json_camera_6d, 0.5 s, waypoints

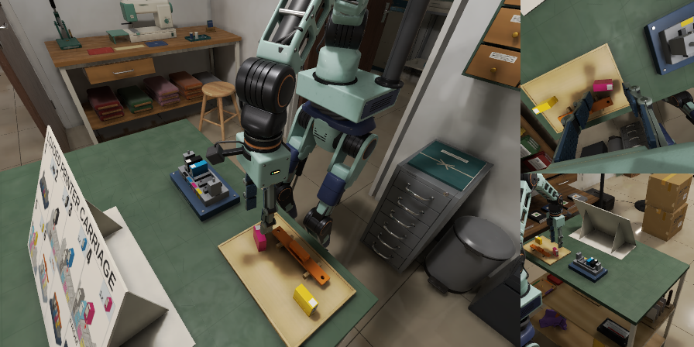R -4 85 549, -4 76 65, -46 -59 66, 62. Base. Camera 530, 4 -76 -65
{"arm": {"position": [-0.004, 0.085, 0.549], "rotation": [-0.885, 0.273, -0.377, -0.464, -0.592, 0.660], "gripper": 0.062}, "base": [0.000, 0.000, 0.000]}

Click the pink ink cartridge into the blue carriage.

{"arm": {"position": [0.001, 0.110, 0.561], "rotation": [-0.952, 0.163, -0.259, -0.303, -0.623, 0.721], "gripper": 0.062}, "base": [0.000, 0.000, 0.000]}
